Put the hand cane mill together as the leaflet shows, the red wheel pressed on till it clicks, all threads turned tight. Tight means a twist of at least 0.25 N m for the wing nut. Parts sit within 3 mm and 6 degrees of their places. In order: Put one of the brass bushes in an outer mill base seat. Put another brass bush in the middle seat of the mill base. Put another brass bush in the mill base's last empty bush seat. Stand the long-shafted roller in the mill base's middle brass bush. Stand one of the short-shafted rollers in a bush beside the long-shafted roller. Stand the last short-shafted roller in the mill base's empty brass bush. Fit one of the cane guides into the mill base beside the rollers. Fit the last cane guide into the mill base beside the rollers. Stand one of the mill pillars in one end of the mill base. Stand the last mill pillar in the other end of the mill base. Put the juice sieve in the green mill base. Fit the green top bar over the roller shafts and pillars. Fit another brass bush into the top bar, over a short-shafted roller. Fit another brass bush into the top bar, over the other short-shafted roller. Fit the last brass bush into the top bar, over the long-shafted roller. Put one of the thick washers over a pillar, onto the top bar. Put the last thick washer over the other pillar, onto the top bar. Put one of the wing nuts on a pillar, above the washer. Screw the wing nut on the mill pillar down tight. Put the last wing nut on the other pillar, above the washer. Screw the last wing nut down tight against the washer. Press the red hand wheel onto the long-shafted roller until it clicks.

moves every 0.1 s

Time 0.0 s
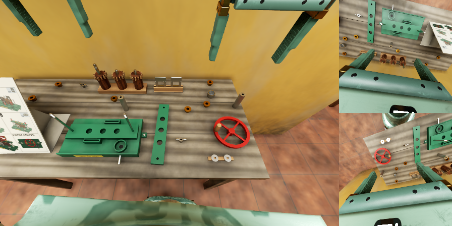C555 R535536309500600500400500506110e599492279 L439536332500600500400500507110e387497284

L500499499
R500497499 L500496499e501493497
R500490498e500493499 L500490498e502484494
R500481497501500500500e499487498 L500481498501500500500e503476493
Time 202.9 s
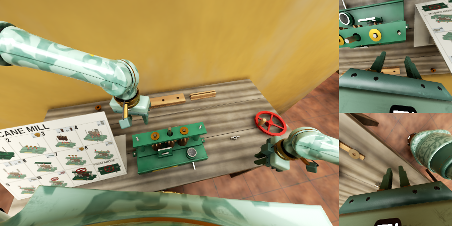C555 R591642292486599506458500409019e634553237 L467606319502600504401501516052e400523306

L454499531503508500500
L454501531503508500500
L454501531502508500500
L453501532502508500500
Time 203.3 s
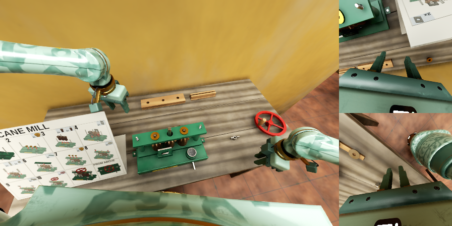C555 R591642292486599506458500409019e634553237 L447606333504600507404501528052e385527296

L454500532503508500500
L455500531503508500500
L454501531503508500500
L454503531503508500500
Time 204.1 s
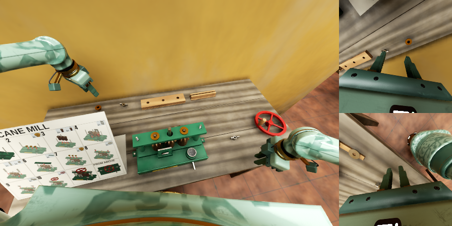C555 R591642292487599506458500409019e634553237 L408612360508599513413501549052e377536289

L472539521502505500500
L479546516502504500500e514523514
L487550510e516524514
L493546506501501500500
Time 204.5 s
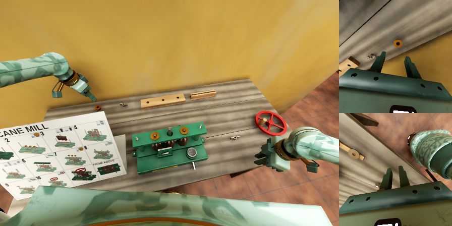C555 R591642292487599506458500409019e634552236 L398630367509599514416500555052e383545294

L498538503501501500500
L501527500
L502517500
L502508500
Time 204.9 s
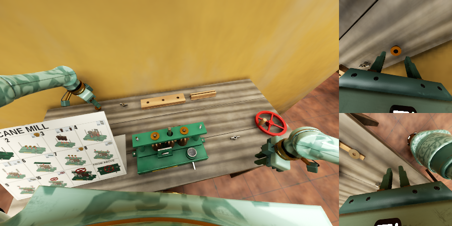C555 R591642292487599506458500409019e634552237 L397643368509598514417500555052e388553296

L502504500
hold
hold
hold
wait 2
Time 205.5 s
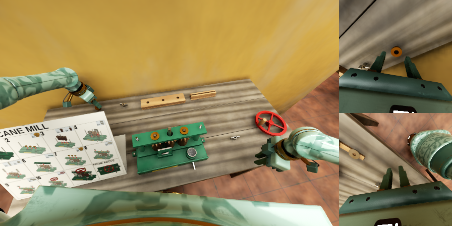C555 R591642292487599506458500409019e634552237 L398644368509598515417500555052e388554297

L500506501500500500494
L500513502
L501515502
L500512501
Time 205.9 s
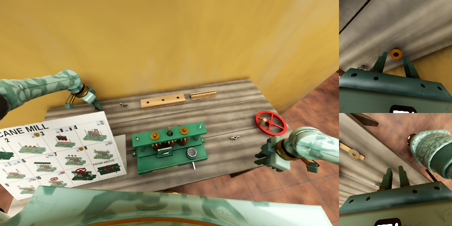C555 R591642292487599506458500409019e634552236 L398648368510598515417500555046e391558298

L500506500500500500500
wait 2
L500500499500500500460
L500500499500500500460
L500500500500500500460
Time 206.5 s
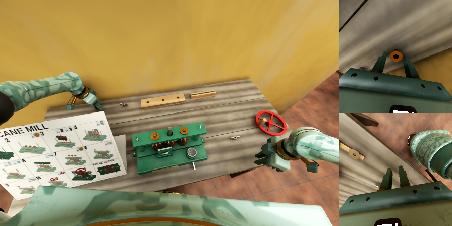C555 R591642292487599506458500409019e634552237 L398650368510598514417500555046e393559298

hold
hold
L500499499500500500490
L500498499500500500490
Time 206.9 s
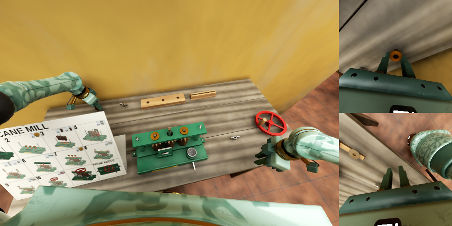C555 R591642292487599506458500409019e634552237 L398650368510599514417500555032e393559298

L500489500500500500490
L501478500
L505464497
L512454493e479466492
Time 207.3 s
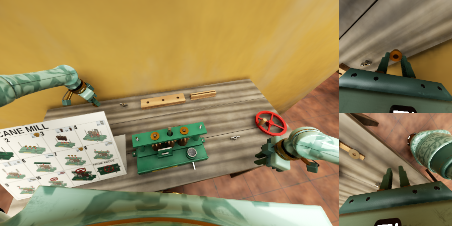C555 R591642292487599506458500409019e635552236 L399639368509598515417500555032e388553296

L520452488
L527456484
L534463480
L539469478
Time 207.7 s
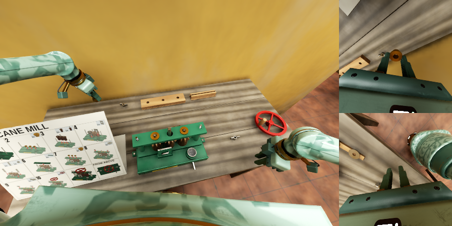C555 R591642292487599506458500409019e634552237 L412621360509598515417500555032e380540291

L543475476
L545479475
L546481475
L546483474500500499500e506486506
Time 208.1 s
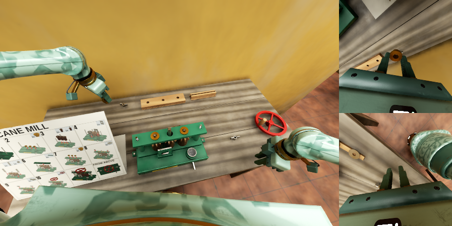C555 R591642292487599506458500409019e634552237 L431612349509598515417500555032e379534291

L546484473
L547483474
L547483474
L546483475
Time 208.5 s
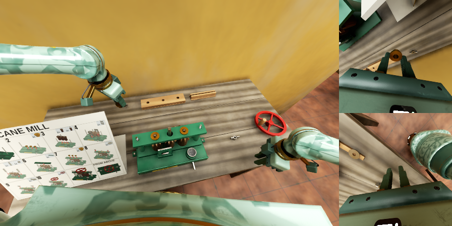C555 R591642292487599506458500409019e634553237 L451605338510598515417500555032e384529296

L546484474
L546483474500500500500
L546483474
L546483474
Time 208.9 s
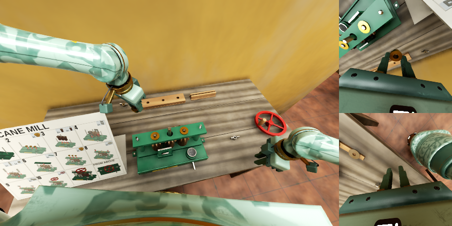C555 R591642292487599506458500409019e634553237 L470598327509598515416499555032e396523304

L546485474e539479517
L546486474e543481516
L547489473e545484514
L546493474500500499500
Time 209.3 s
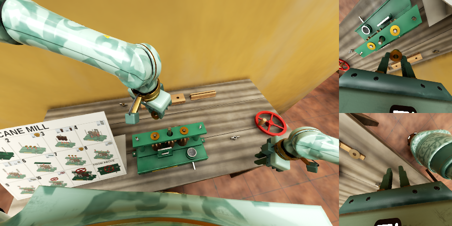C555 R591642292487599506458500409019e634552237 L490593315509599515416499555032e415514311

L537504479
L525512486
L512515492
L503512497
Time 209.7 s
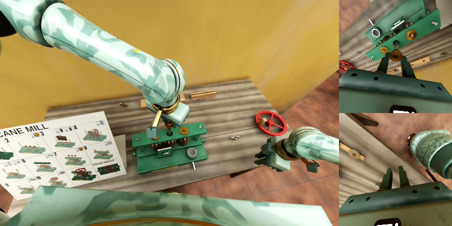C555 R591642292487599506458500409019e634552237 L499598309509599514416500555032e428515314

L500507500
L500504500
hold
hold
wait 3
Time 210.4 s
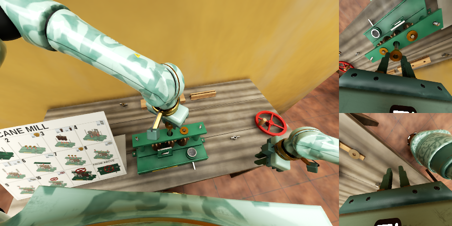C555 R591642292487599506458500409019e634552237 L499599310509598514416500555032e429517314

L499503500
L499506499
L500507499
L500508499
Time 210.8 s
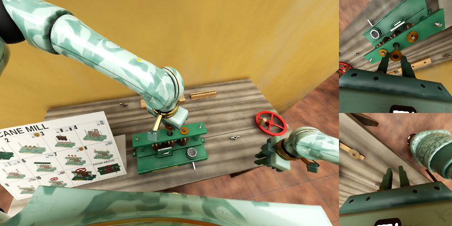C555 R591642292487599506458500409019e634552237 L499602310509598514416500555032e429518315

L500508500
L500506500
hold
hold
hold
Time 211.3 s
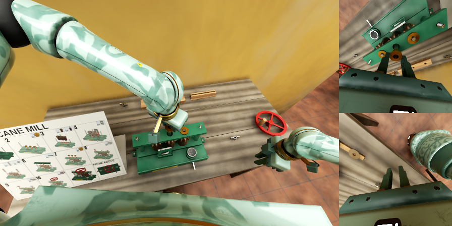C555 R591642292487599506458500409019e634552237 L499604310509599514416500555031e430520315

L500506499
L500512499
L500515499
L500516500
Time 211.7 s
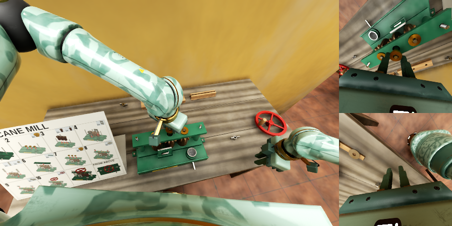C555 R591642292487599506458500409019e634552237 L499608309509598515416500555031e430523316

L499514499
L499509500
L500508500
L500508500
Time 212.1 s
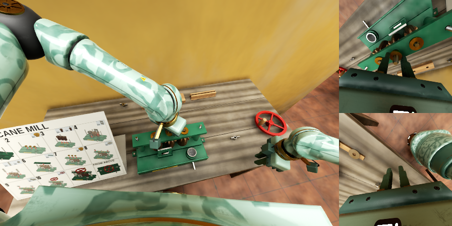C555 R591642292487599506458500409019e634552237 L499614310510598514416500555031e431527316

L500507500
L500505500
L500503500
hold
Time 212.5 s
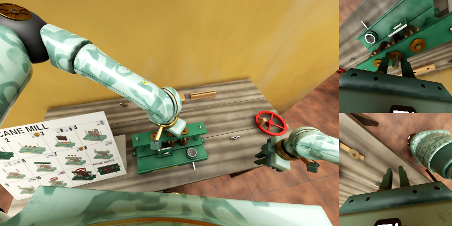C555 R591642292487599506458500409019e634552237 L499616310510598515416500555031e431529317

hold
hold
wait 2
Re499505496
Re499508492
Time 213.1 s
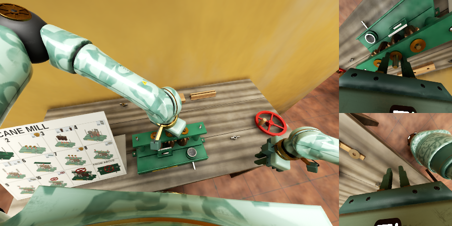C555 R591642292487599506458500409019e634553236 L499616310510598515416500555031e431529317

Re498511491
Re497512491
Re497513490
Re496515489
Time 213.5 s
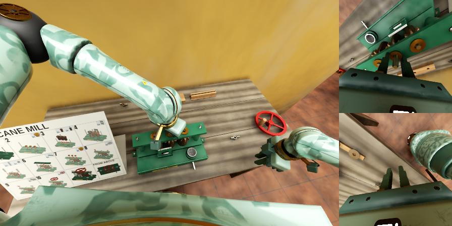C555 R591642292486599506458500409019e633558232 L499616310510598515416500555031e431529317

R500500499e494518487
Re492521485
Re489525484
Re486528484
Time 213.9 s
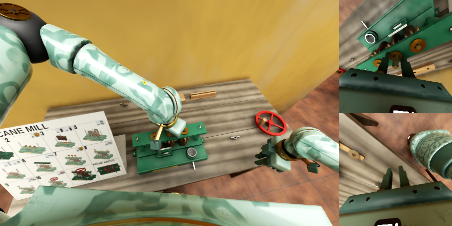C555 R591642292486599506458500409019e630567226 L499616310510598514416500555031e431529317

hold
Re496507496
R500500500
R500500500500501500500
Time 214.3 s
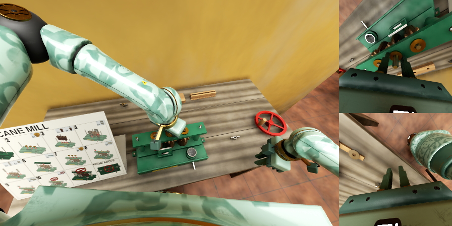C555 R591642292487599507458500409019e627572223 L499616310510598515416500555031e431529317

hold
R502499501500499500523
R508498505500497500500
R516497512500494501500 L500500499500500500515
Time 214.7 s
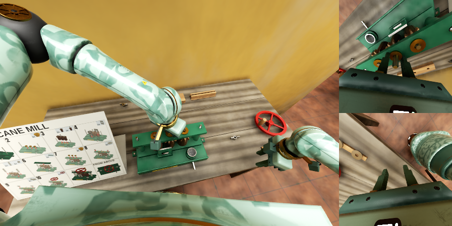C555 R593641293486599506461500408042e627572224 L499616310510598515416500555031e431529317

R526495519500488501500
R534494524500484501500 L500497500
R538495527500483502500e498505519 L500488500
R537499526500484502500e494511520 L498476500
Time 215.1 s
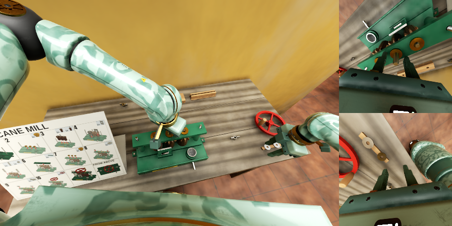C555 R608639304483598502482499402042e628571230 L499612309510598514416500555046e431527316

R528508519500488501500 L493462503
R517515512500492500500 L486453506
R507515505501496499500 L474456511
R501511501 L463466516
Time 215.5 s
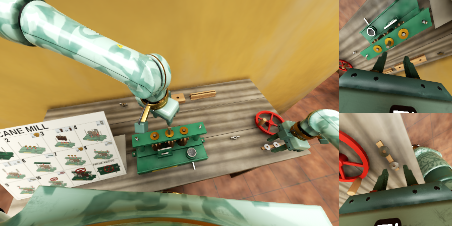C555 R615645309482598501493500400042e624577237 L491594313510598515416500555046e421514312

R499506500 L454482520
R500503500500500500500 L450495522499500501500
L448506522
L449512523
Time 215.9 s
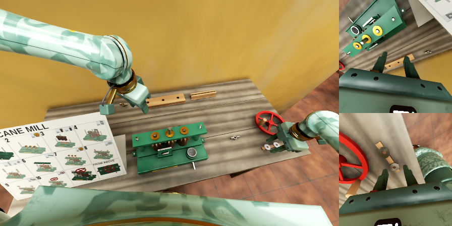C555 R615646309482598501493500400042e623578237 L470593323510599514417501555046e399515304

L449514522
L449515522
L450515522499500501500
L450515522
